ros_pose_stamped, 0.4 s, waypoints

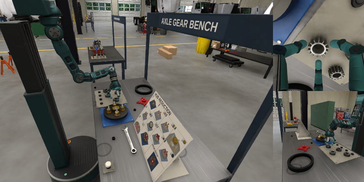R 448 -19 38, 0 0 -100, -20 98 0, 63, tips 0 -40 152, 34 20 152, -34 20 152. Base. Camera 255 -1100 708, 30 82 -49, 94 -33 2
pose: {position: {x: 0.4475, y: -0.0186, z: 0.0377}, orientation: {x: 0.103, y: -0.995, z: -0.001, w: 0.001}}
gripper: {position: 0.0629}
thumb: {thumb_x: 0.0000, thumb_y: -0.0398, thumb_z: 0.1522}
index: {index_x: 0.0344, index_y: 0.0199, index_z: 0.1521}
middle: {middle_x: -0.0344, middle_y: 0.0198, middle_z: 0.1520}
base: {forward: 0.0000, left: 0.0000, turn_left: 0.000}

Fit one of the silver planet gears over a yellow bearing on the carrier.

pose: {position: {x: 0.4476, y: -0.0186, z: 0.0276}, orientation: {x: 0.103, y: -0.995, z: -0.001, w: -0.001}}
gripper: {position: 0.0606}
thumb: {thumb_x: 0.0000, thumb_y: -0.0378, thumb_z: 0.1522}
index: {index_x: 0.0324, index_y: 0.0189, index_z: 0.1521}
middle: {middle_x: -0.0324, middle_y: 0.0189, middle_z: 0.1520}
base: {forward: 0.0001, left: 0.0000, turn_left: 0.000}
